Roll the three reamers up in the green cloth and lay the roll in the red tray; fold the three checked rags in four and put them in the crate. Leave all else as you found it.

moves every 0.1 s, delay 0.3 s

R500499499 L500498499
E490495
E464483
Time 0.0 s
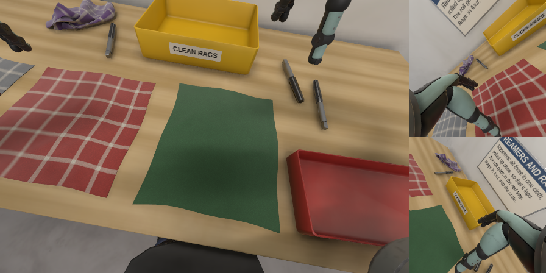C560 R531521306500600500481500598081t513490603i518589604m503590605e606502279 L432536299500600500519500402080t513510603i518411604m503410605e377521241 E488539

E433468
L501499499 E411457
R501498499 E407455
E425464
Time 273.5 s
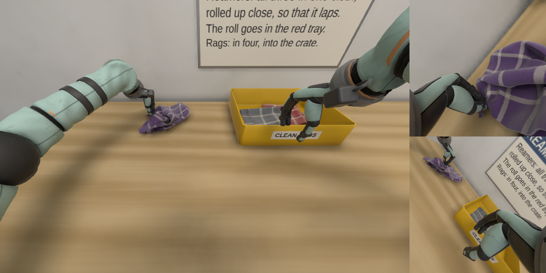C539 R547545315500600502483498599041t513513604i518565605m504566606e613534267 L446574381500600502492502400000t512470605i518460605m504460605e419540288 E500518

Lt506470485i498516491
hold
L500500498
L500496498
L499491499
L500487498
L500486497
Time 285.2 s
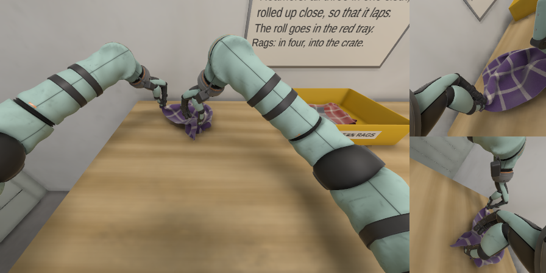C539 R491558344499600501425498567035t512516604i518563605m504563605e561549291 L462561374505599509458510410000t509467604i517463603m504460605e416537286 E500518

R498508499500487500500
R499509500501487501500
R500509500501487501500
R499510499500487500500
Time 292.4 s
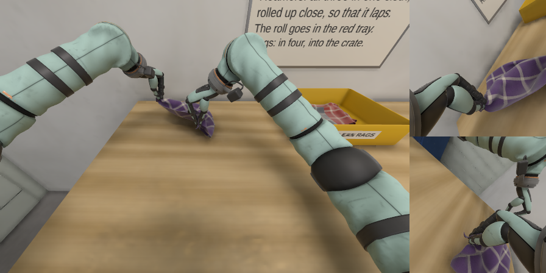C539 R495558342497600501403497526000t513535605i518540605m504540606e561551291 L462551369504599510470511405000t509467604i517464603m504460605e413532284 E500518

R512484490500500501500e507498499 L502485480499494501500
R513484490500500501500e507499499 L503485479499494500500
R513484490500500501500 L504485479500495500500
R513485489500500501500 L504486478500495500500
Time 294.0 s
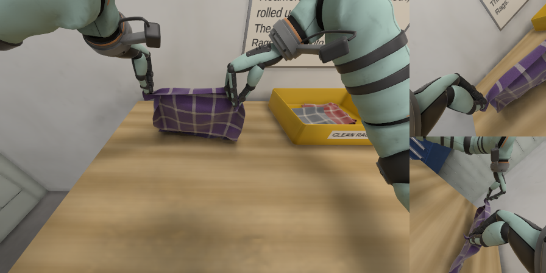C539 R517533324490599503404490526000t513536605i518541605m504542607e584542287 L468530333500599512503512401000t509466604i517464603m504459606e404512272 E500518

R517488487500503502500 L498494477500495501500t507472486m501514492
R512490490 L501495481500497501500t506477488
R508493493500501501500 L502497486500497501500i498513492
R504496496 L501498492
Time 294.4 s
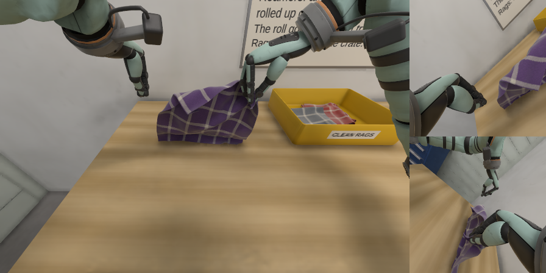C539 R523529320489599504405488528000t512537605i518541605m504543607e591540284 L468528324500599514510514401000t510461603i517465603m503459606e403507269 E500518

R501498498 Lt505487494i499505497m502505496
L500498499t505486494
Lt505481491i498509496m501507495
Lt504484492i498507496m500508495
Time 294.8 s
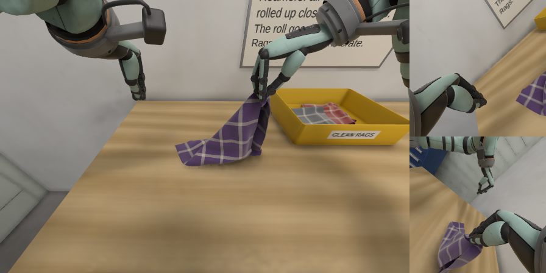C539 R527527317487599504406486530000t512537605i518541605m503542607e595539281 L469527318498599514514514402000t510461603i517465603m502460606e403503266 E500518

Lt502498499i499499500m499503498
R499498498 Lt502504501i501496502m500501500
Lt502503501
R499499499 Lt502501500m500502499
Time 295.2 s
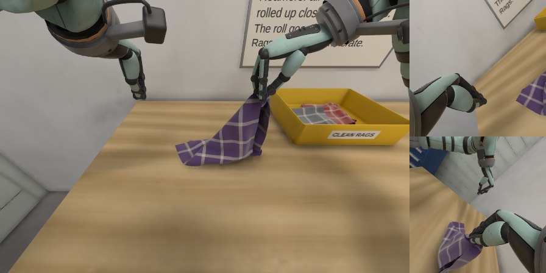C539 R527527317487599504406486530000t512537605i518541605m503542607e595539281 L469527318498599514514514402000t510459602i518464603m503458606e403503266 E500518

Li501498501
Lt501502500m500502499
Lt501501500i501498501
hold
R500495498 L500496498e501497499
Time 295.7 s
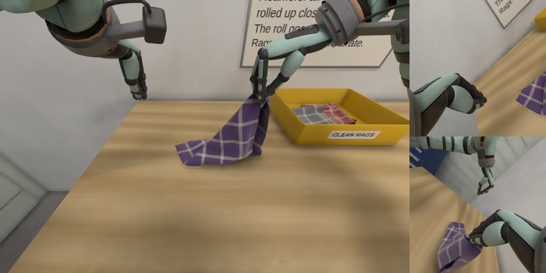C539 R527527317487599504406486530000t512537605i518541605m503542607e595539281 L469527318498599514514514402000t510462602i519462604m502457606e403503266 E500518

R500488497501501500500e503486494 L500489497501500500500e501489495
R500481496e506473488 L500480495e501481492
R500475495501500500500e505467486 L500474495i501498501e502475491
R500471496e501466487 L500471496501500500500m501502499e503474492
R500472498e499468489 L500473498e503475493
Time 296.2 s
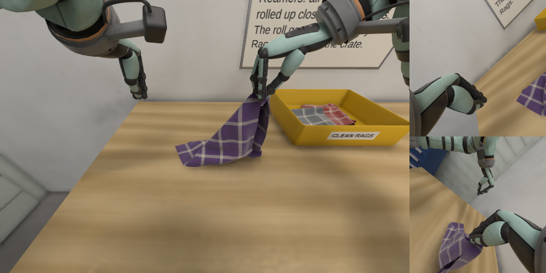C539 R526526317487599505406486531000t512537605i518541605m503542607e596537281 L469526318498599514514514402000t510462602i519462604m502457606e403502265 E500518

R499478500e498473491 L500478500e503477494
R500482501e498478492 L500482501t500501500e502480495
R500482500e498479493 L500483500e502481496
R500481499e497479493 L500481499e502481496
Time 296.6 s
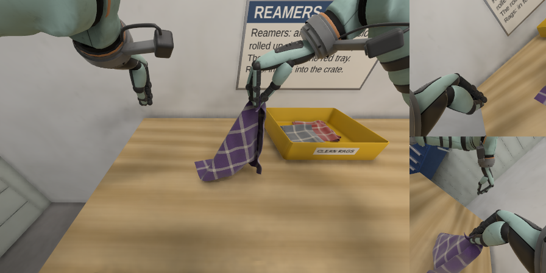C535 R527528324487599506406486530000t512537605i518541605m503542607e597535283 L469528325498599515514515402000t510462602i519461604m503457606e404503269 E500518

R500479499501500500500e496477493 L499479499e503480496
R499479499e496477493 L499480499e503480496
R499481500e496478494 L500481500e503480496
R500483501e495479494 L500482501499500500500e504482497
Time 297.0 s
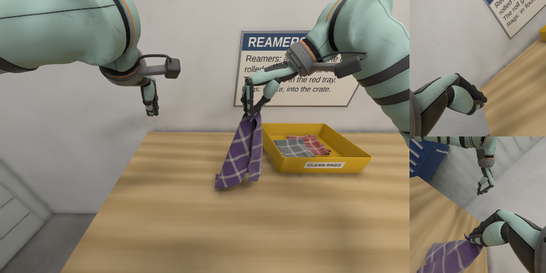C531 R527532331487599505406486531000t512537605i518541605m503542607e597537286 L469532333498599515514515402000t510462602i519461604m503457606e405506273 E500518

R500485501499500500500e495480495 L500485501e503484498
R500490501e496484495 L500490501e502486499
R500496501 L500496501
hold
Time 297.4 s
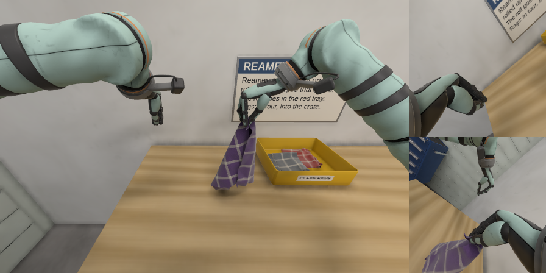C528 R526536339487599506406486530000t512537605i518541605m503542607e596539290 L469536340498599514514514402000t510462602i520460605m503457606e406509278 E500518

L499500500
hold
hold
R500497497
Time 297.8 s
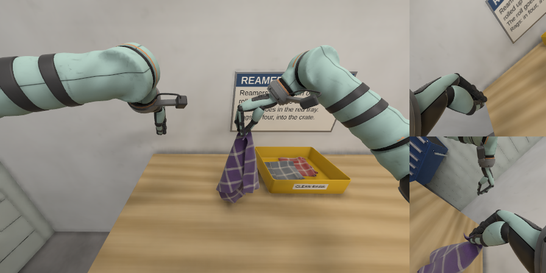C526 R526542344487599505406486530000t512537605i518541605m503542607e595542292 L469542345498599514514514402000t510462602i520460605m503457606e407512282 E500518

hold
L500498498
E500509
E500528
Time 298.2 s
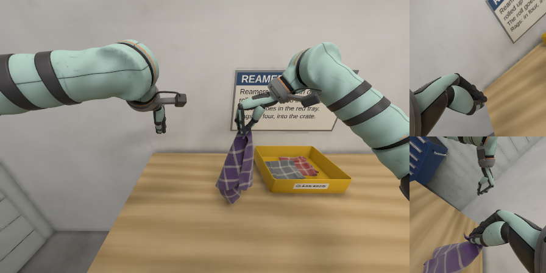C527 R526541343487599505406486530000t512537605i518541605m503542607e595541291 L469541345498599514514514402000t510462602i520460605m503457606e407511280 E500518

Li499500500 E500546
E500548
hold
hold
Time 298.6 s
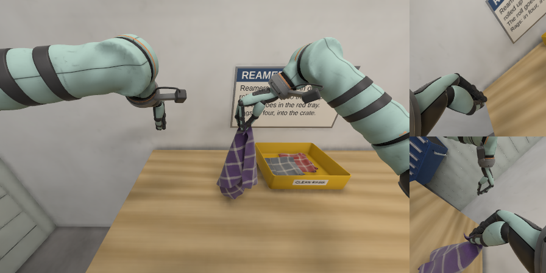C529 R527540344487599505406486530000t512537605i518541605m503542607e595541292 L469540345498599514514514402000t510462602i520460605m503457606e407510281 E500520

hold
hold
hold
hold
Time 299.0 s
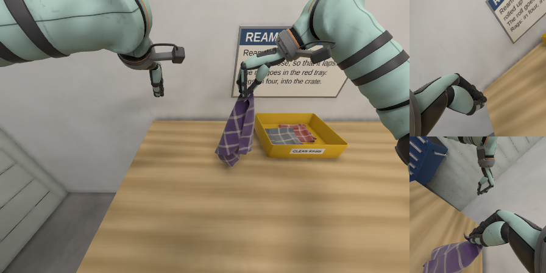C538 R526537345487599505406486530000t512537605i518541605m503542607e595537294 L469537347498599514514514402000t510463602i519460605m503457606e407507283 E500529

hold
hold
hold
hold
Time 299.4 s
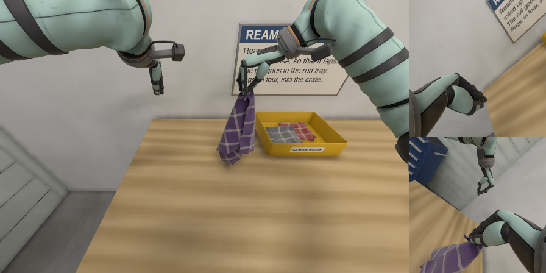C538 R526537345487599505406486530000t512537605i518541605m503542607e595537294 L469537347498599514514514402000t510463602i519460605m503457606e407507283 E500530

hold
hold
hold
hold
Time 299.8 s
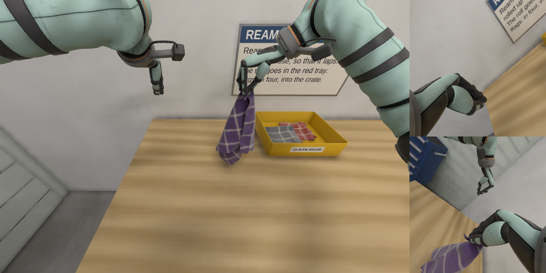C538 R526537345487599505406486530000t512537605i518541605m503542607e595537294 L469537347498599514514514402000t510463602i519460605m503457606e407507283 E500530

hold
hold
hold
hold
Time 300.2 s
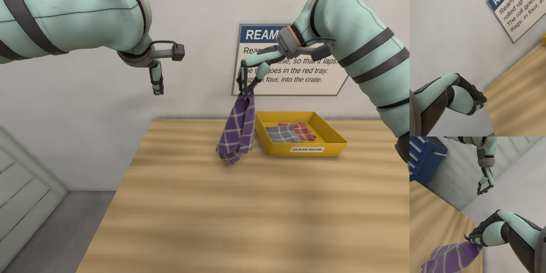C538 R526537345487599505406486530000t512537605i518541605m503542607e595537294 L469537347498599514514514402000t510463602i519460605m503457606e407507283 E500530

hold
L505503493501499496500t500501500i501500500m500501499
L511508488502497492500t500507501i502495502m500495500
L516512484502496489500t500515502i501486502m500490501
L520516481503496487500t500519501i501482501m499484500
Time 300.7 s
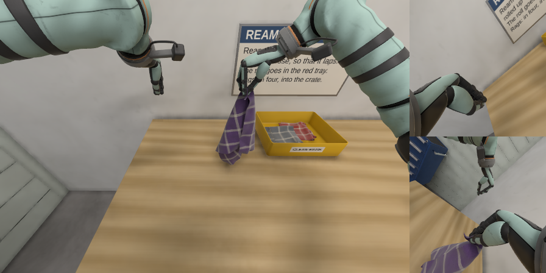C538 R526537345487599505406486530000t512537605i518541605m503542607e595537294 L469537347498599514514514402000t510463602i519460605m503457606e407507283 E500530

L522517482503495486500t500514501i500484501m500487500
L522517483503495486500t501507500i499490499m501492499
L522518485503495486500i498495498
L523519487503495486500
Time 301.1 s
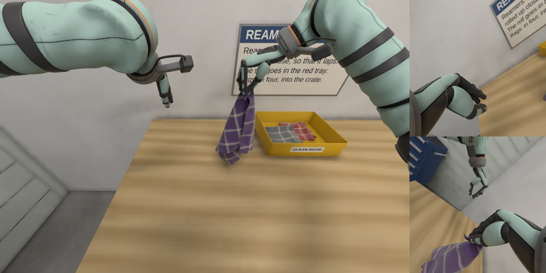C538 R526537345487599505406486530000t512537605i518541605m503542607e595537294 L476543341513597518521515404013t510475604i520450608m503448606e405508283 E500530

L524519489503495486500t501500501
L524519490503495486500
L524519493504494486500
L525519494504495487500t501499500e518522519
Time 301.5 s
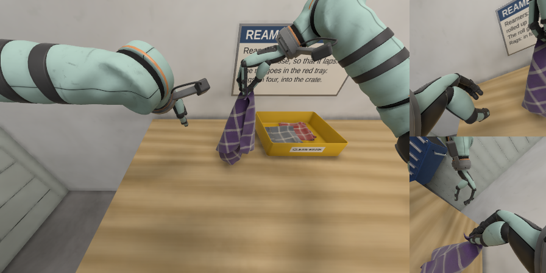C538 R526537346487599505406486530000t512537605i518541605m503542607e595537294 L487551335531592525533514407029t511482604i518441605m504440605e408510286 E500530

L523516495503497490500e513565530
L518511497502499493500e513608532
L510509501502497492500t501500500e520618519
L507509502502495492500e524592505
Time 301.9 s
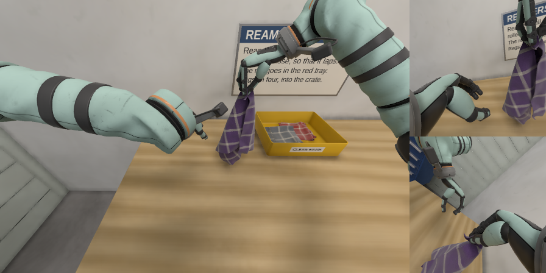C538 R526536345487599505406486530000t512537605i518541605m503542607e595537294 L499560332547582533543512410029t511482605i518440605m504440605e415516292 E500530

L514513500503495490500e528572496
L523518498504495488500e531563490
L528521499504494487500e530552487
L529522501505494487500e526541485
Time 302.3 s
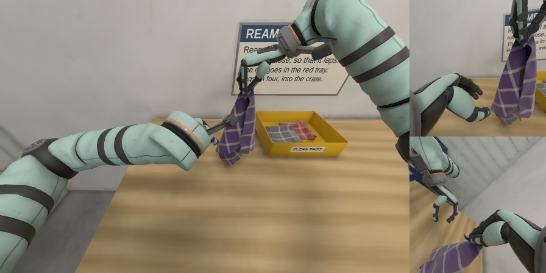C539 R526536345487599505406486530000t512537605i518541605m503542607e595537294 L505564332554576536547508412028t512481604i518440605m504440605e423558301 E500530

L524519501504496489500e520532486
L517513501503497491500e514523489
L509507500e507513493
Le501504498
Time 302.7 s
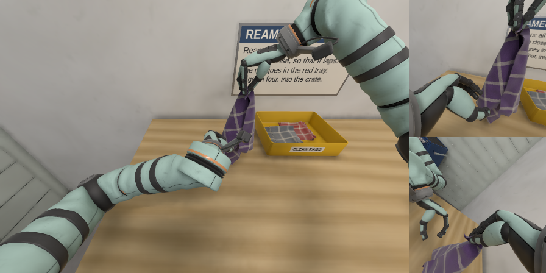C539 R526536345487599505406486530000t512537605i518541605m503542607e595537294 L515572333564563544555503416028t513481604i518440605m504440605e437582296 E500530

L499499498501500499500
hold
hold
hold
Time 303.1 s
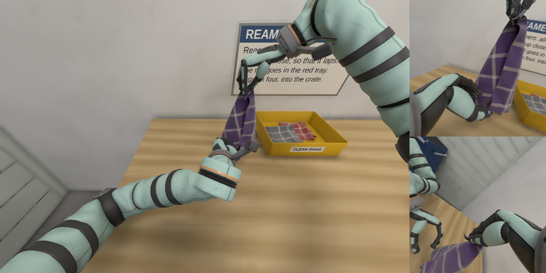C539 R526536345487599505406486530000t512537605i518541605m503542607e595537294 L522577334568555549558500419028t513481604i518440605m504440605e441588293 E500530

hold
L499498499
L498498500
hold
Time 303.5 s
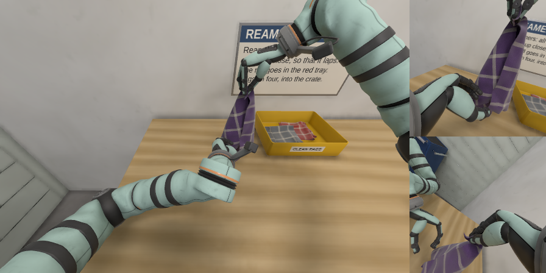C539 R526536345487599505406486530000t512537605i518541605m503542607e595537294 L522577334568554549558500419028t513481604i518440605m504440605e441588293 E500530

hold
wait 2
L502501501
L506503503e506503498
L509505505e510507496
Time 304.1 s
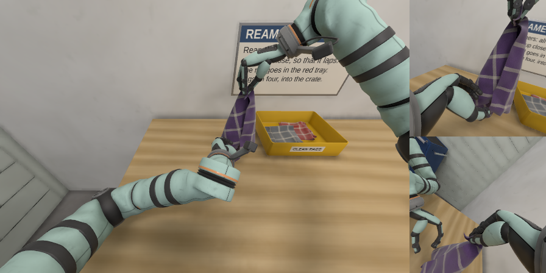C539 R526536345487599505406486530000t512537605i518541605m503542607e595537294 L522577334568554549558500419028t513481604i518440605m504440605e441588293 E500530

L511506506e508502498
L511507507
L511507507
L511507506
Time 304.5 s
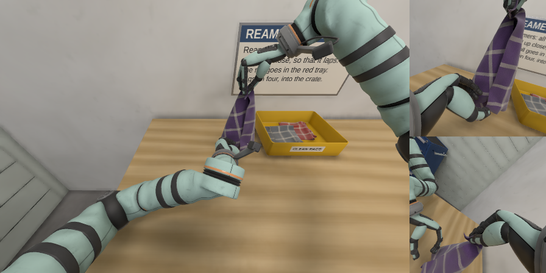C539 R526536345487599505406486530000t512537605i518541605m503542607e595537294 L525579336568554549558500419028t513481604i518440605m504440605e443590292 E500530

L510507506
L508505505
L505502503
L502500501
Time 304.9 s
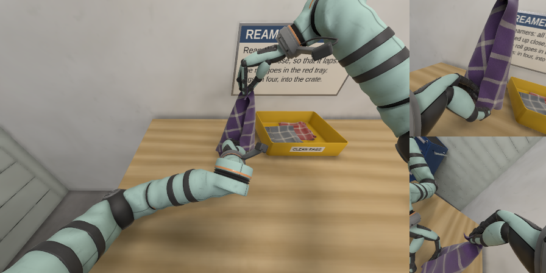C539 R526536345487599505406486530000t512537605i518541605m503542607e595537294 L531583340568554549558500419028t513481604i518440605m504440605e447589292 E500530

hold
hold
hold
hold
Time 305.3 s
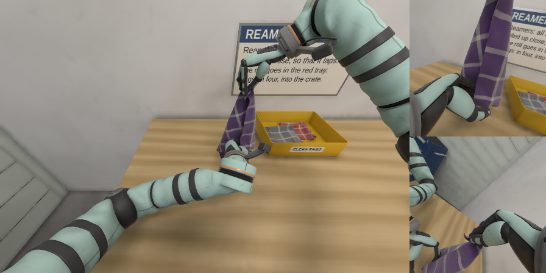C539 R526536345487599505406486530000t512537605i518541605m503542607e595537294 L533585342568554549558500419028t513481604i518440605m504440605e448588292 E500530

hold
hold
hold
hold
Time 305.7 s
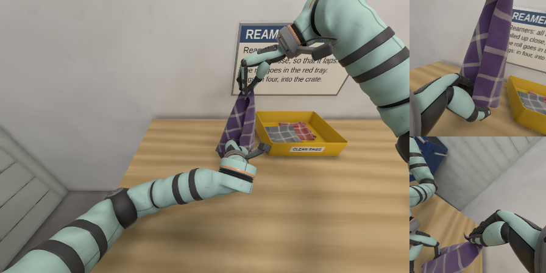C539 R526536345487599505406486530000t512537605i518541605m503542607e595537294 L533585342568554549558500419028t513481604i518440605m504440605e448588292 E500530

hold
hold
hold
hold
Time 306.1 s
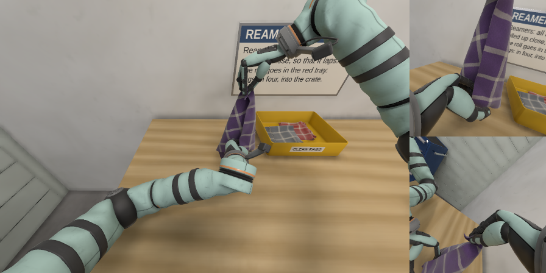C539 R526536345487599505406486530000t512537605i518541605m503542607e595537294 L533585342568554549558500419028t513481604i518440605m504440605e448588292 E500530

hold
hold
hold
Lt500498500i500501500m500503500
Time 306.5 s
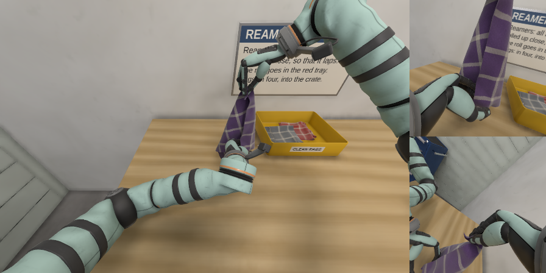C539 R526536345487599505406486530000t512537605i518541605m503542607e595537294 L533585342568554549558500419028t513481604i518440605m504440605e448588292 E500530

Lt500495500i500504500m500505500
Lm500505500
Lt500496500i500504500m500506500
Lt500496500i500504500m500506500
Lt500496500i500504500m500506500
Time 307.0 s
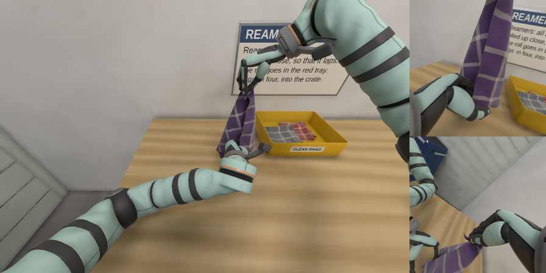C539 R526536345487599505406486530000t512537605i518541605m503542607e595537294 L533585342568554549558500419025t513479604i518442605m504442606e448588292 E500530

Lt500496500i500504500m500506500
Lt500496500i500504500m500506499
Lt500496500i500504500m500506499
Lt500496500i500504500m500505500
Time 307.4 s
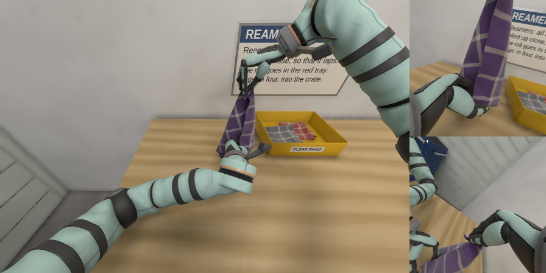C539 R526536345487599505406486530000t512537605i518541605m503542607e595537294 L533585342568554549558500419012t513474604i518447605m504450606e448588292 E500530

Lt500495500i500504500m500504500
Lt500495500i500505500m500505500
Lt500495500i500505500m500505500
Lt500494500i499505500
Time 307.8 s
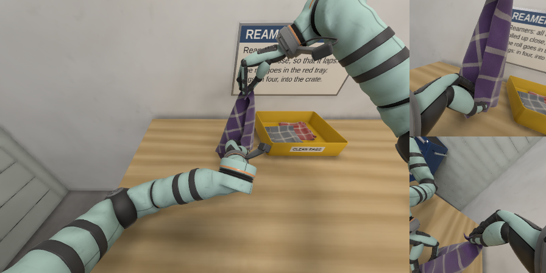C539 R526536345487599505406486530000t512537605i518541605m503542607e595537294 L533585342568554549558500419002t513469605i518452605m504457605e448588292 E500530

Lt500493499i499506499
Lt500497498i500507498
Lt501485495i499508497m501506496
Lt502474490i498514494m501510495
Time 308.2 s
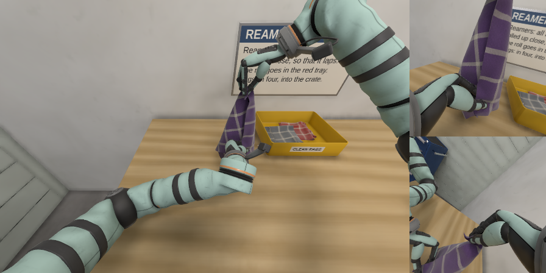C539 R526536345487599505406486530000t512537605i518541605m503542607e595537294 L533585342568554549558500419000t513468606i518455606m503459607e448588292 E500530

Lt503465484i497519490m501512493
hold
L499499499
hold
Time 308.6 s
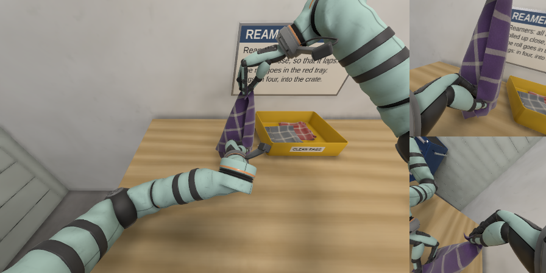C539 R526536345487599505406486530000t512537605i518541605m503542607e595537294 L533585342568554549558500419000t513466606i519457606m503460607e448588292 E500530

hold
hold
hold
hold
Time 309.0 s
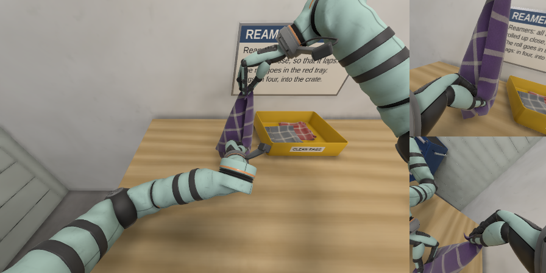C539 R526536345487599505406486530000t512537605i518541605m503542607e595537294 L533585342568554549558500419000t513463605i519457606m503460607e448588292 E500530

hold
hold
hold
hold
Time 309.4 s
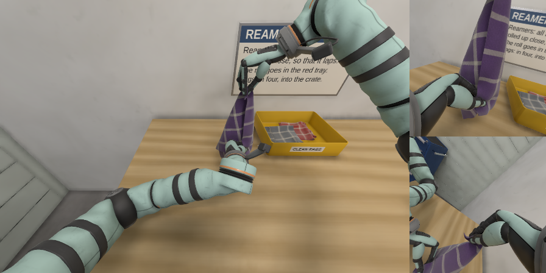C539 R526536345487599505406486530000t512537605i518541605m503542607e595537294 L533585342568554549558500419000t513463605i519457606m503460607e448588292 E500530

hold
hold
hold
hold
R498498498499503500500 L495497496500501501500
